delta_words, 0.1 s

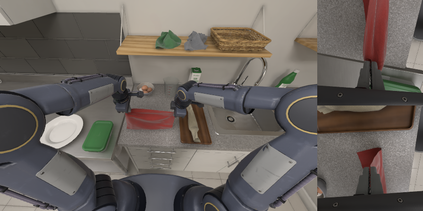R 94 516 403, -11 96 24, -5 24 -97, 2. L -164 485 407, 1 97 24, -5 24 -97, 2. Base. Head 3 48. Camera 693, 0 74 67, 100 0 0

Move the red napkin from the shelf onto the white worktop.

R left 1 down 23 near 26 tipnear 2 open 1 L left 1 down 23 near 25 tipnear 3 open 2 B500500500
